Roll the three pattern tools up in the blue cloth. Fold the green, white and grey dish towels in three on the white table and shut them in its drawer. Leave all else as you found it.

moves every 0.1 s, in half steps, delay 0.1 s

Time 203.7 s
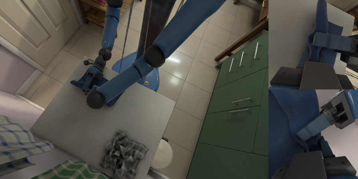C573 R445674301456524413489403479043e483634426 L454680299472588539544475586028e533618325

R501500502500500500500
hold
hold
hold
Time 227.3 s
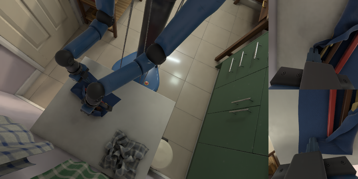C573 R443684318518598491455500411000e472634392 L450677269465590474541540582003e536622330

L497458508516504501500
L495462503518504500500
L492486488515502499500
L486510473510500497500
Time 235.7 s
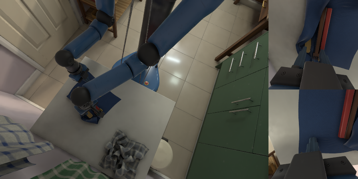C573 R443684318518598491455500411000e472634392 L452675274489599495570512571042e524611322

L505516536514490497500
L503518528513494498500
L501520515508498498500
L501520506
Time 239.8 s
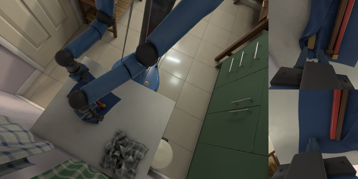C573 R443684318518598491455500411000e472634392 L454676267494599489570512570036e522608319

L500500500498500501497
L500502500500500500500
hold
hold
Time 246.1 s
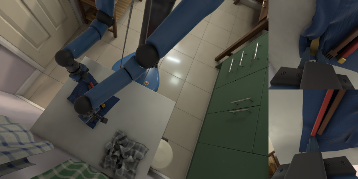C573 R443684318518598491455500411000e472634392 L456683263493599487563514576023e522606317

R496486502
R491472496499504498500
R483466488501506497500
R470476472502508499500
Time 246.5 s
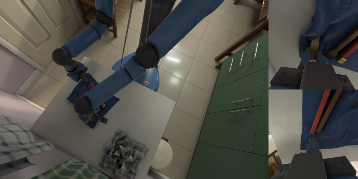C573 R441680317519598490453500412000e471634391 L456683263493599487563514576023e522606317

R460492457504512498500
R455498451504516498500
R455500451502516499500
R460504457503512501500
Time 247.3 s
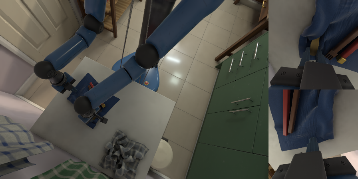C573 R427682302516598493440504420000e459628374 L456683263493599487563514576023e522606317

R500514500503500505500
hold
R500502500
hold
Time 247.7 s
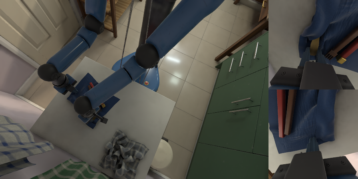C573 R427684301513599494440503420000e460628374 L456683263493599487563514576023e522606317

hold
hold
hold
R501498502
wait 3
R500500500
R500504500
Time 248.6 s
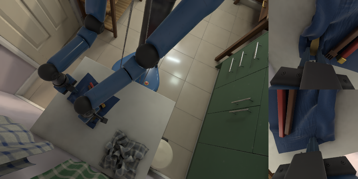C573 R427684302513599494440503420000e460628374 L456683263493599487563514576023e522606317

R502506499
R502506499
hold
hold
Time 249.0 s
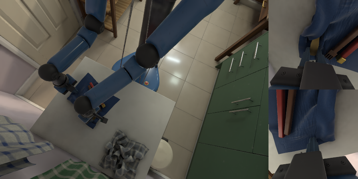C573 R427685301512599494440502420000e460628374 L456683263493599487563514576023e522606317

hold
R503508501 L501500497
L503500496500502500500
L505500493
L507500492500502500500
L508500489
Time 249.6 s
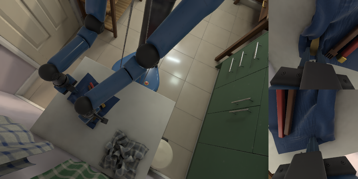C573 R427685301512599494440502420000e460628374 L456683262493599487564515576023e522606317

L508502489497502499500
L506500490497504499500
L507500492
L507500492500502500500
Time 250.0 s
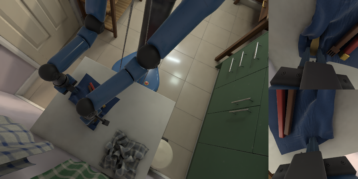C573 R427685301512599494440502420000e460628374 L458683260493599486565515574023e523607316

L506500490498502501500
L508500489497502499500
L508500489499502498500
L508500489500502500500
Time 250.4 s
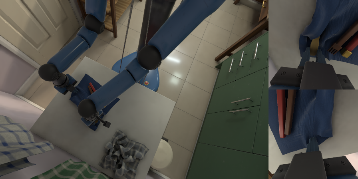C573 R427685301512599494440502420000e460628374 L459683258492599486566516573023e525608316

L508500489498502501500
L508500489
L508500489497502499500
L508500489
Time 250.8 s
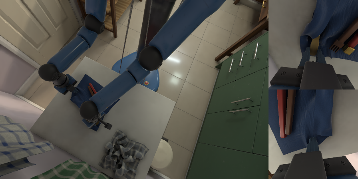C573 R427685301512599494440502420000e460628374 L461683256492599485568516572023e526608315

R501508502 L508500489
L508500489
L509500491498500501500
L509500491498502501500
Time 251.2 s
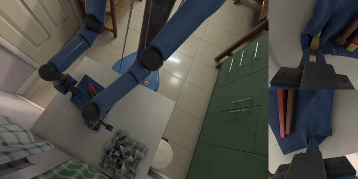C573 R427685301512599493440502420000e460628374 L463683254492598484568517571023e527608315

L508502489
L507500487
L508500489497500499500
L508500489
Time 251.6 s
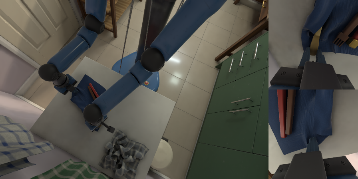C573 R427685301512599493440502420000e460628374 L465683252491598484569518570023e528609314

L508500489
L510500488498502501500
L510500488
L509500491
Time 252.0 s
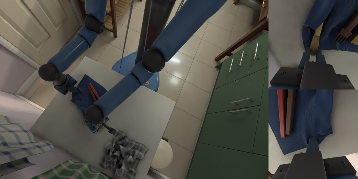C573 R427685301512599493440502420000e460628374 L466683251491598483570519569023e529610314

L505500493499500498500
L504502494
hold
hold
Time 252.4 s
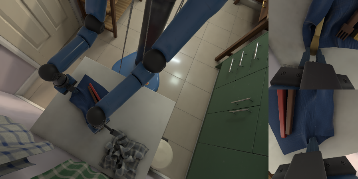C573 R427685301512599493440502420000e460628374 L468683249491598482570519569023e530610314

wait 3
L501500497
L504500496
L506500495498500501500
L507500492
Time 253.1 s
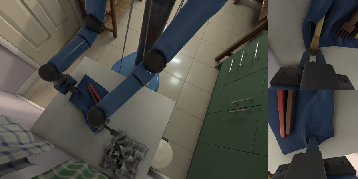C573 R427685301512599493440502420000e460628374 L468683249491598482570519569023e530610313

L509500491
L509500491
L509500491
L509498491498500501500
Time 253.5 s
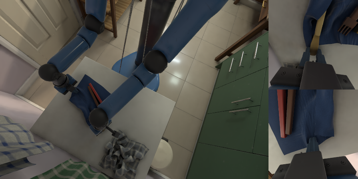C573 R427685301512599493440502420000e460628374 L470683247491598481570520569023e531611313

L509498491
L508500489
L506500490
L507500492498500501500
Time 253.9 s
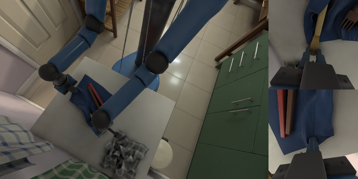C573 R427685301512599493440502420000e460628374 L472682245490598481570521568023e532611313

L509498491
L509500491
L506500490
L506500490
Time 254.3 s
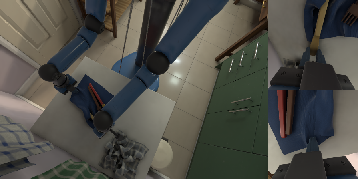C573 R427685301512599493440502420000e460628374 L474682243490597480570522568023e534612313

L509498491498498501500
L508500494
L508500494
L507500492
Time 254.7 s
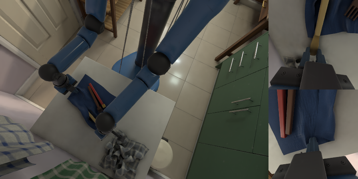C573 R427685301512599494440502420000e460628374 L476682241489597479569523569023e535612312

L507500492
L507500492498500501500
L505500493
L504500496
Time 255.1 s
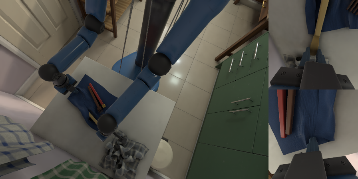C573 R427685301512599494440502420000e460628374 L477682240489597478569523569023e536613312

hold
hold
hold
L495502503
L490502507502500499500
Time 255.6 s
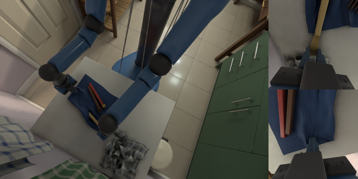C573 R427685301512599494440502420000e460628374 L478682239489597478569523568023e536613312

L486504512503498496500
L483504515504498494500
L481504516
L479504517501498497500
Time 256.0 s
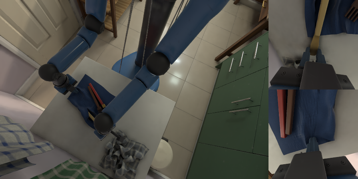C573 R427685301512599494440502420000e460628374 L475682242492598480569520569023e533611311

L482504518
L481502516501498497500
L479502517
L479500517502500499500
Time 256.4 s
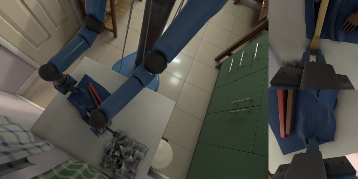C573 R427685301512599494440502420000e460628374 L470683246493598481568519571023e530610312

L481500516
L479500517
L479500517502498499500
L479500517
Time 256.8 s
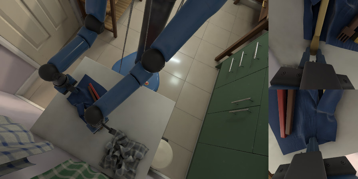C573 R427685301512599494440502420000e460628374 L466683250494598482568518571023e528609313

L479500515
L481500516
L481500516503498501500
L479502517
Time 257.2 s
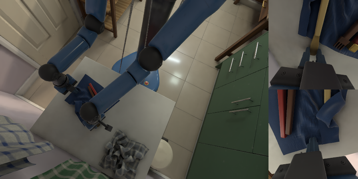C573 R427685301512599494440502420000e460628374 L463683253494598482568517572023e525607314

L479500515
L481500516
L484500513
L489500510502498499500
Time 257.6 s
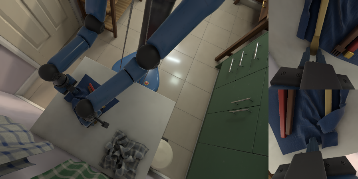C573 R427685301512599494440502420000e460628374 L458683257494598483567517572023e522605315

L494500505
hold
hold
hold
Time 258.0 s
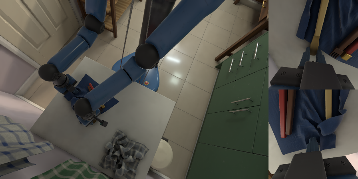C573 R427685301512599494440502420000e460628374 L457683258494599484566516573023e521604315

L505500493
L513498487
L523498479
L529496474
